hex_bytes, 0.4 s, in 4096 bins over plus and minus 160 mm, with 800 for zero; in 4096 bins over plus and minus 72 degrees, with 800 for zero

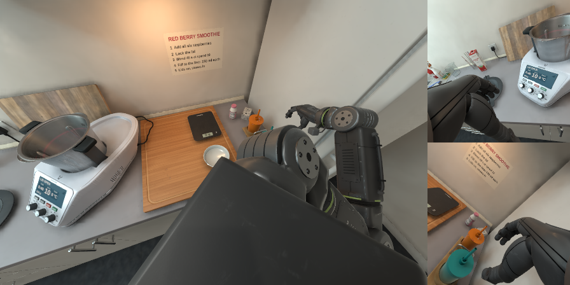R 311 405 397, -7 96 26, -25 -27 93, 50, tips 13 8 105, 20 71 105, 5 71 106, -8 34 55, -18 33 50. L -636 340 -89, 19 97 16, 75 -3 -66, 78, tips 12 6 105, 17 -85 105, 3 -85 105, -11 -85 102, -24 -85 87. Base. Head -57 54. Camera 692, 0 80 59, 100 0 0

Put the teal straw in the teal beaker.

7F97E87F580080080060980080080080080080080080080080080080080080080080080080080080080008B800800800800800800800800800800800800800800800800800800800800
